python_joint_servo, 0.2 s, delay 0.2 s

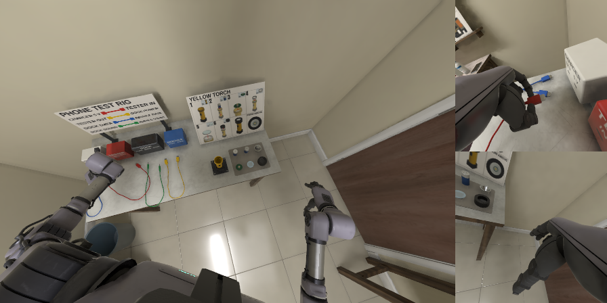R joints -18 15 121 10 -65 9, 383 -325 132, 0 0 -100, 100 0 0, 96, tips 15 -12 123, 26 105 124, 5 106 125, -16 106 122, -40 102 103. L joints -23 49 79 19 -81 146, 189 710 61, 12 14 -98, 76 -65 0, 4, tips 14 -33 108, 22 -59 110, 5 -45 62, -12 -43 56, -28 -40 51. Torso joints 589. Base. Head 17 69. Camera 213 17 876, 35 11 -93, 30 -96 0
right.servo_j([-0.319, 0.270, 2.115, 0.170, -1.139, 0.153])
right.gripper.move(0.096)
right.move_thumb(0.015, -0.012, 0.123)
right.move_index(0.026, 0.105, 0.124)
right.move_middle(0.005, 0.106, 0.125)
right.move_ring(-0.016, 0.106, 0.122)
right.move_little(-0.040, 0.102, 0.103)
left.servo_j([-0.407, 0.852, 1.376, 0.329, -1.408, 2.543])
left.gripper.move(0.004)
left.move_thumb(0.014, -0.033, 0.108)
left.move_index(0.022, -0.059, 0.110)
left.move_middle(0.005, -0.045, 0.062)
left.move_ring(-0.012, -0.043, 0.056)
left.move_little(-0.028, -0.040, 0.051)
torso.move(0.589)
base.move(0.000, 0.000, 0.000)
head.move(0.300, 1.198)

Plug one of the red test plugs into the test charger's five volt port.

right.servo_j([-0.319, 0.268, 2.115, 0.168, -1.139, 0.151])
left.servo_j([-0.344, 0.804, 1.169, 0.251, -1.196, 2.397])
left.gripper.move(0.000)
left.move_thumb(0.019, -0.055, 0.095)
left.move_index(0.021, -0.038, 0.095)
left.move_middle(0.005, -0.044, 0.063)
left.move_little(-0.027, -0.040, 0.051)
